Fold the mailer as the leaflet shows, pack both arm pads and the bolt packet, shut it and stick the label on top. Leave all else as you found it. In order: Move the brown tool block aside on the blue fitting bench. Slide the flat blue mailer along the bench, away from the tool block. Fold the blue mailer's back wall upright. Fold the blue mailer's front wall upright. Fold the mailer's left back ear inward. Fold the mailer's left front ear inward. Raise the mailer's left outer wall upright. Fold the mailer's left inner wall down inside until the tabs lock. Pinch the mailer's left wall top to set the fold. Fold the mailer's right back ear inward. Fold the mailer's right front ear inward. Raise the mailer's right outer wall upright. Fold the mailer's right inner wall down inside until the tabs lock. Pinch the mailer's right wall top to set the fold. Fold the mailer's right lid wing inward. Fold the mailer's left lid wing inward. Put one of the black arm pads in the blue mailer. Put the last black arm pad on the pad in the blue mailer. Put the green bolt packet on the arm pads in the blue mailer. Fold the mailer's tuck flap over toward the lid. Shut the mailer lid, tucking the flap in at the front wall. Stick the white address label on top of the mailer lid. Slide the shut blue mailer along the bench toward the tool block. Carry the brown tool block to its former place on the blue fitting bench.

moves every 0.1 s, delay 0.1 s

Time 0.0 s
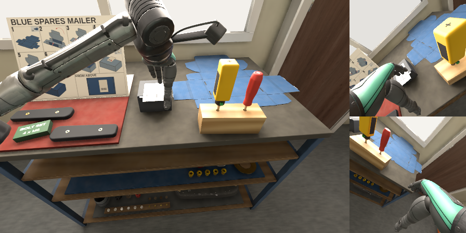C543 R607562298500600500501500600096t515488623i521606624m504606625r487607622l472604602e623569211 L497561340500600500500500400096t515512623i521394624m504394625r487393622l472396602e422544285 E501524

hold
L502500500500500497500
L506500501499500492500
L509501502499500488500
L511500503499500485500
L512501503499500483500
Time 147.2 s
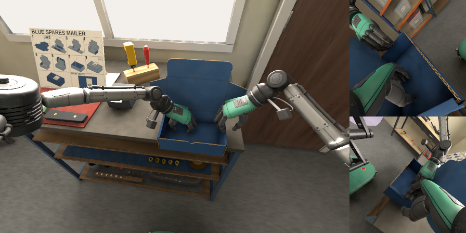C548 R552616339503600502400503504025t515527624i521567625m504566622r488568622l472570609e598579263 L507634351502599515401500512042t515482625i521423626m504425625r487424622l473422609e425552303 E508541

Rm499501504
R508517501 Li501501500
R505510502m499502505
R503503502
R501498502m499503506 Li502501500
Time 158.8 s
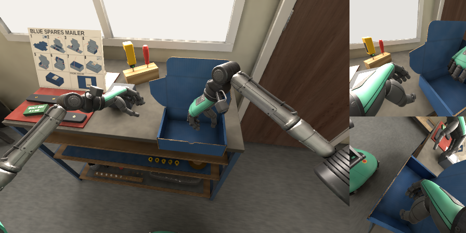C548 R529617342536593496408536514041t515518624i521575625m504575625r488576622l472577609e583573277 L466606357566575502482518403042t515482625i521425626m504425625r487424622l473422609e400588255 E508541

R503534516501499500500 L527504526499497496500
R502526508 L532503509
R503518501 L527501490501499503500
R504514498 L518499476501499506500
R505511498 L511500468502498510500
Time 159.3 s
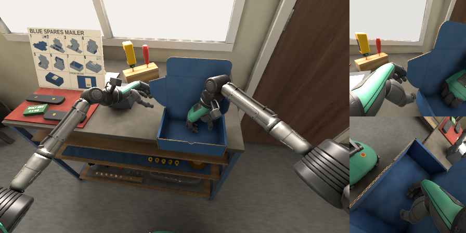C549 R530631348537593497408537511041t515518624i521573625m504575625r488576622l472577609e575575278 L478608367571570504488517402042t515482625i521425626m504425625r487424622l473422609e410592263 E508541

Ri501504501 L510500466502498513500
Ri501506502 L517500471503497515500
Ri501508502m499504502 L526499477505496516500i500505499
Ri500510502m499505502 L533500486507494515500i501506499
Ri500512502m499506502 L536501496508491513500i501506499
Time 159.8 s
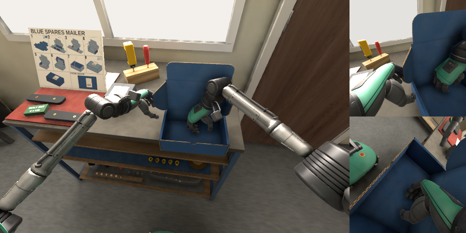C548 R530632349536593498407536511036t515518624i521568624m505572624r488576622l472577609e576576278 L485608353553584512490520403043t515482625i520422626m504425625r487424622l473422609e409594257 E508541

Ri500513502m499507502 L534502505509489510500
Ri501514502 L531503512510489508500i502503500
Ri501515503m499507503 L524505517510491507500
Ri501516503m499508503 L518506519509493505500i502498501
Ri501517502 L513506518508495503500i501497501
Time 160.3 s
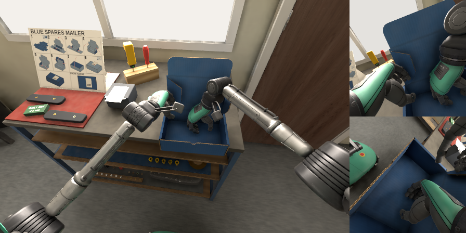C548 R530632349536593498407536511038t515519624i521570624m504573624r488576622l472577609e576575278 L498608356533588534503535406039t515482625i521429625m504425625r487424622l473422609e427602258 E508541

Ri501518501 L511506517508496503500i500497501
Ri501518501m499508502 L508505514506497502500i500497500
Ri501519501 L504503508502499501500i499498500m501497501
Ri501519501 L499501497497502500500m501496501
Ri501520501m500507502 L493498487493505499500i499496500
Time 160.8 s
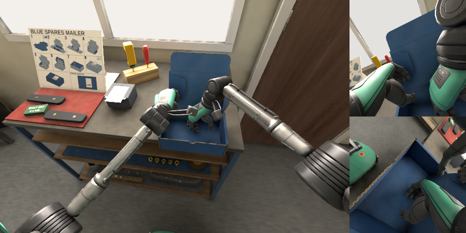C548 R531632350536593499407536512040t515519624i521572625m503575625r488576622l472577609e576575279 L502610363527584546509546412039t515482625i521428625m504427625r487424622l473422609e435604258 E508541

L487497478489507497500m500496501
Ri502521501m500507502 L483496472487509496500
L480497470488510495500m499500500
Ri502522500 L478498469490511494500m500502500e458487484
L481499466492510493500i501500501e459486480
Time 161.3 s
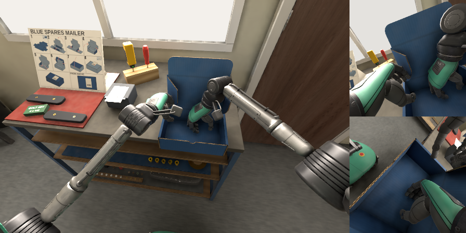C548 R531632349536593499407536512040t515519624i521572625m504575625r488576622l472577609e576575278 L496608350537588529500531405043t515482625i520424625m504423626r487424622l473422609e422602254 E508541

Ri502522500 L486499462493509494500
Ri502522500 L491501465495507496500i500501500
Ri502522500m500506501 L494500472496505497500
L496501483497504498500
hold
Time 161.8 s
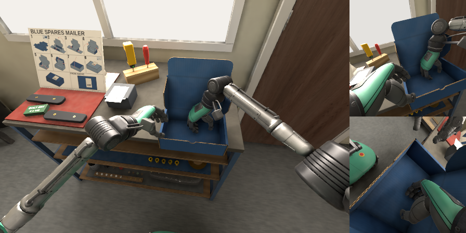C548 R531631350536593499407536512042t515519624i521575625m504576626r488576622l472577609e576575279 L489607332548587515490522403042t515482625i521425625m504425626r487424622l473422609e406596243 E508541

hold
Ri501519501m500504501
Rm500503501
hold
Rm500501500
L500501503
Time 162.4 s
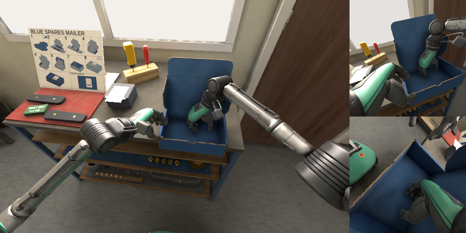C548 R530631350535594498407535512043t515518624i521576626m504578626r488576622l472577609e576575279 L489607330549586513488521403042t515482625i521425625m504425626r487424622l473422609e405595242 E508541

Ri500519500
Rm500499500 L500501502
hold
Rm500498500
R503510499m500498499 L496500501
R503503499500500497500i501519499 L485499498
R503497500502499498500 L472498495
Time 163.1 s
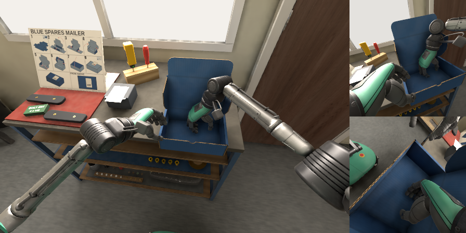C548 R530631349535594498407535511042t515518624i521576626m504576626r488576622l472577609e576575279 L488607330549586513488521403042t515482625i521425625m504425626r487424622l473422609e404595242 E508541

R500497501508498500500i501516499 L460496493499500501500
R498499502514497502500i500509499 L455494496499502504500
R498500503517496503500i500502500 L459492503499505509500
R498501505516495504500i500497500 L467492512499507513500
R499501508514495504500i500490501 L475493519498507514500
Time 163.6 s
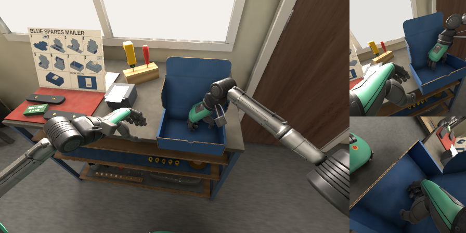C548 R531630351533593515406532513050t515518624i522591625m504575625r488576622l472577609e582578274 L470605327544589510483519403042t515482625i521425625m504425626r487424622l473422609e389580235 E508541

R500501512511497503500i499487500 L481493522498507515500
R502500516i499489500 L484494522498507515500
R502500520i500493499 L486494522499508515500
R503500522i500497500 L486495523499508515500
R503500521 L487494522499507515500
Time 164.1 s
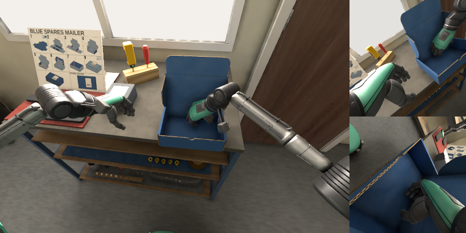C548 R531630358529591530404526513042t515518624i521576625m504575625r488576622l473577609e583579272 L458602338520598503467510406042t515482625i521425625m504425626r487424622l473422609e384569250 E508541

R503499521 L490495519498506513500
R503500518 L493496514499505510500
R502500510501500500500 L496498508500503506500
R500496501 L499499502500501502500
R499484492
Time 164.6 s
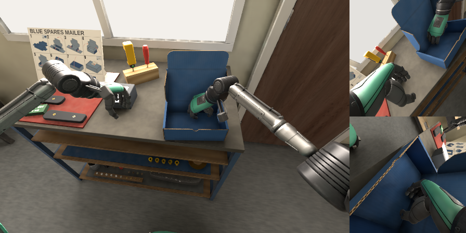C549 R532630367529591530404526513042t515518624i521575626m504575625r488576622l473577609e577575277 L453599346500600500457500410042t515482625i521425625m504425626r487424622l473422609e388569261 E508541

R498471486e517494496
R498462481 L500500500
R498458478
R502458474498502502500
R507462470496505504500
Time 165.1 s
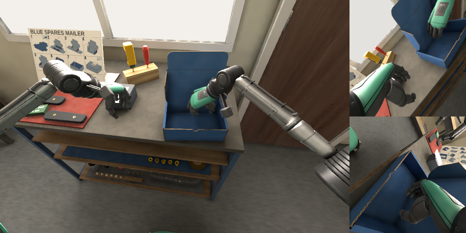C548 R531616360529591531404526513042t515518624i521575626m504575625r488576622l472577609e585573275 L453600346500600500457500410042t515482625i521425625m504425626r487424622l473422609e388569261 E508541

R516475466494508507500
R524486464492511510500
R528493464491512511500
R529494464491513511500
R528496464491513511500
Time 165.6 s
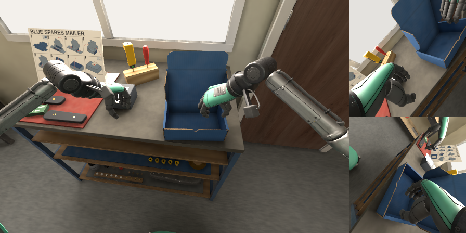C548 R539604343520596519404515525042t515518624i521575626m504575625r488576622l472577609e599574265 L453600346500600500457500410042t515482625i521425625m504425626r487424622l473422609e388569261 E508541

R529496465491513511500
R532496464491513511500
R537497464492513509500
R542499467493512505500
R546501471494511501500
